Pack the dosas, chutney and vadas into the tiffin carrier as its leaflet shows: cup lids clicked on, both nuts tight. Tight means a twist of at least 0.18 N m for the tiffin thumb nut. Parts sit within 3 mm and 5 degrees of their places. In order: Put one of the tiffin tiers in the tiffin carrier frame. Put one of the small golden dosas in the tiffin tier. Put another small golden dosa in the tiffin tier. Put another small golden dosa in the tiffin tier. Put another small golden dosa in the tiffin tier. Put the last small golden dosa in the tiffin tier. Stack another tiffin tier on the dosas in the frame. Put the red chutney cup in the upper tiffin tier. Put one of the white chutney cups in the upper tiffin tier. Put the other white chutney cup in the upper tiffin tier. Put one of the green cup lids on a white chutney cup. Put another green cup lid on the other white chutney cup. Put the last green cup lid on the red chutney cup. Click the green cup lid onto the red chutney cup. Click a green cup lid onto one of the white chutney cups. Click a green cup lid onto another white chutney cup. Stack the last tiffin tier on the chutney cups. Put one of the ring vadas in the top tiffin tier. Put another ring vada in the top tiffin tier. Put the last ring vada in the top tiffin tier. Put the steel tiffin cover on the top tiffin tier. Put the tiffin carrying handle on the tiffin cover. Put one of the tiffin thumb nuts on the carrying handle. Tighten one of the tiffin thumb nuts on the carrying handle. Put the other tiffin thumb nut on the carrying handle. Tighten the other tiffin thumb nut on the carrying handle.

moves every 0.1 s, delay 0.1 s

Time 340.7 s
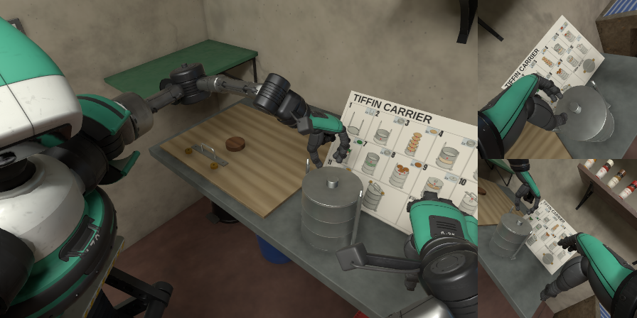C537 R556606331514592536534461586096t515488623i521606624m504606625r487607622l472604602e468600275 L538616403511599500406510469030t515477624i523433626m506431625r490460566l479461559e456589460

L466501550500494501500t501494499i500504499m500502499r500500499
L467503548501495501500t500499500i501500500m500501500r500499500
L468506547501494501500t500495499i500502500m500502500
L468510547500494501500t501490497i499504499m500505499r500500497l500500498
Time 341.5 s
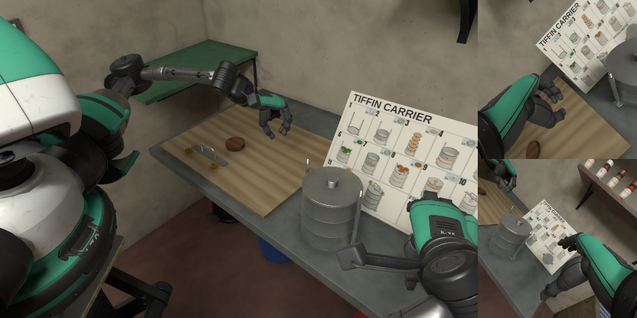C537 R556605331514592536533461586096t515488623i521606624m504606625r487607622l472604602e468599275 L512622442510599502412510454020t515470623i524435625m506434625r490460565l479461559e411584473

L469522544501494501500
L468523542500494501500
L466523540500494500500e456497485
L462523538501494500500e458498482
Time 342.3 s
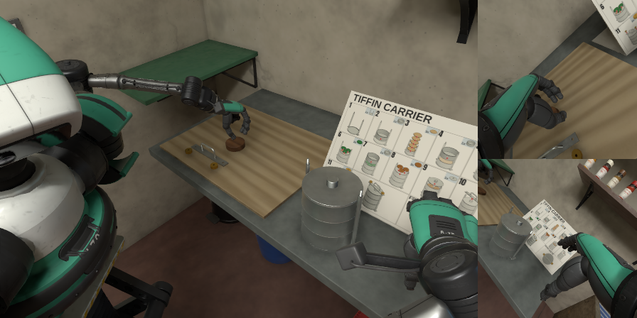C537 R556605331514592536534461586096t515488623i521606624m504606625r487607622l472604602e468600275 L482641474508600505421509440025t515473624i524434625m506434625r490460566l479461560e374580461

L476513515500496500500
L481510512e491488490
L482509511501498501500e501465493
L482509512501497500500e518437494
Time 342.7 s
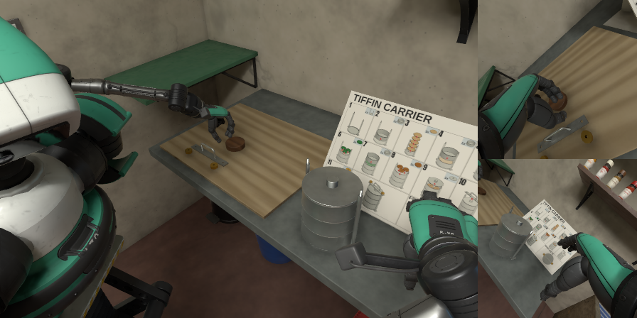C537 R556605331514592536534461586096t515488623i521606624m504606625r487607622l472604602e468599275 L471647481508600505424509436025t515473624i524434625m506434625r490460566l479461560e366578455

L481509512501497500500e536423494
L481510511500497500500e544432493
L480511510499498501500e538454494
L480511510499498501500e523476496
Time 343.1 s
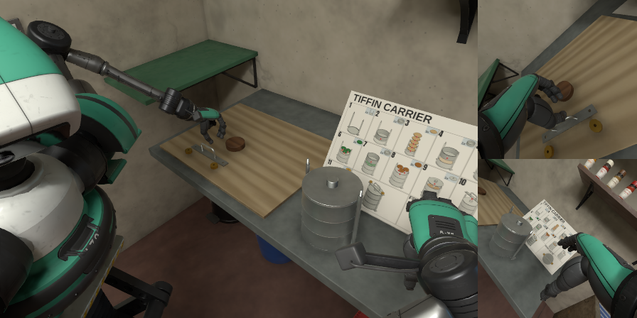C537 R556605331514592536534461586096t515488623i521606624m504606625r487607622l472604602e468599275 L463651486507599507426510433025t515473624i524434625m506434625r490460566l479461560e378551452

L481510511499497500500e509491498
L484508510e501499500
L489505506500498500500
hold
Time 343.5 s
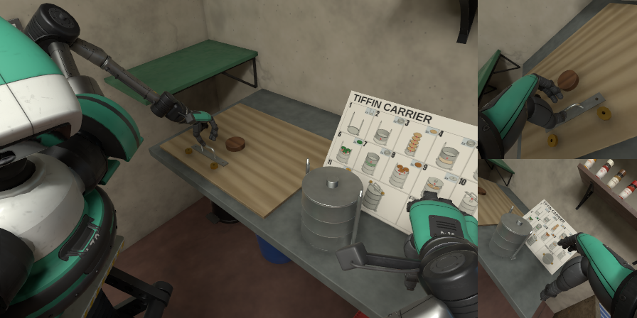C537 R556605331514592536534461586096t515488623i521606624m504606625r487607622l472604602e468600275 L456655490507600506428509431025t515473624i524434625m506434625r490460566l479461560e384545451

hold
hold
L500505500
L499510500
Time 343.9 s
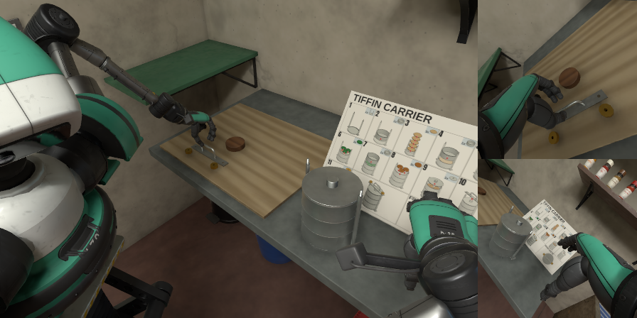C537 R556606331514592536534461586096t515488623i521606624m504606625r487607622l472604602e468600275 L455656491506600506429509430025t515473624i524434625m506434625r490460566l479461560e384545451

L499513500
L499511501
L500507500
hold
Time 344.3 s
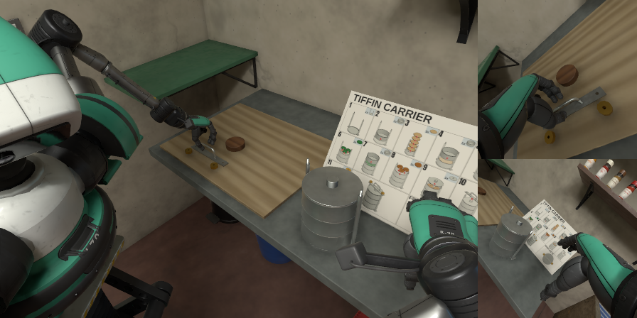C537 R556605331514592536534461586096t515488623i521606624m504606625r487607622l472604602e468600275 L454660491506600506429509430025t515473624i524434625m506434625r490460566l479461560e383549454

hold
Lt500497500i500502500m500503500
Lt500494500i500504500m500505500
Lm500505500
